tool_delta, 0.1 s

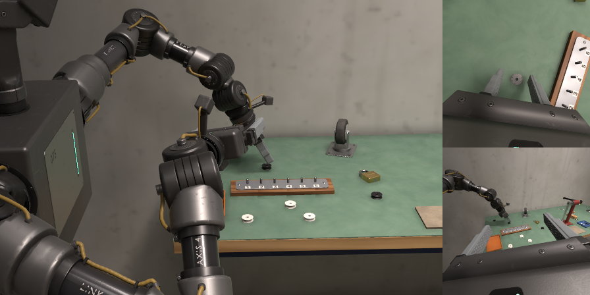R 3 441 1094, 33 7 94, 93 -23 -31, 110. L 106 735 1619, 48 87 7, 13 0 -99, 52. Camera 775, -1 40 92, 100 3 0

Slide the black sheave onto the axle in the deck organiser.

R500500500 L495504511500500500490
